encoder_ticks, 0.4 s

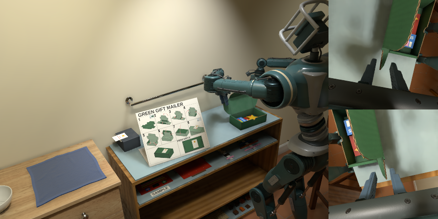R joints 70 37 -75 85 86 -85 -41, 502 -153 915, -8 22 -97, 99 -6 -9, 31. L joints 86 28 -98 76 101 -74 -47, 520 103 917, -10 -20 -97, -99 7 9, 32. Torso joints 425. Base. Camera -776 1234 1765, 79 -42 -46, -50 -86 -7
2848,2471,1190,3018,3029,1079,1586,31,3025,2361,929,2915,3203,1201,1509,32,425,0,0,2048

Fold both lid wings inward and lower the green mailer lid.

2826,2490,1186,3076,3006,1101,1623,22,3015,2388,920,2985,3171,1232,1553,22,425,0,0,2048
